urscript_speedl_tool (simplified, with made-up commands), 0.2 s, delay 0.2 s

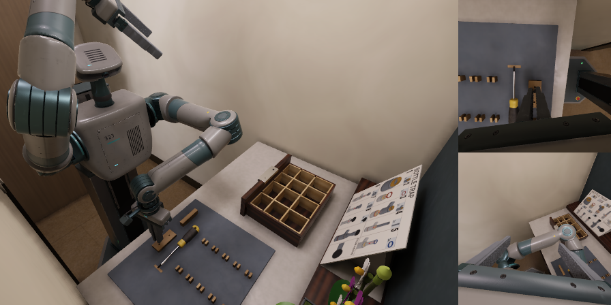R -231 172 775, 54 72 44, 41 24 -88, 128. L -243 785 510, 0 100 0, -89 0 45, 8. Base. Camera 849, 2 60 80, 100 -3 0

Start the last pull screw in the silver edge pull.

right: speedl(in_tool([0.000, 0.001, -0.001, 0.00, 0.00, 0.00]), a=5)
right: rq_move(0)
left: speedl(in_tool([-0.159, -0.119, -0.098, 0.00, 0.00, -1.31]), a=5)
left: rq_move(255)
set_base([0.000, 0.000, 0.00])
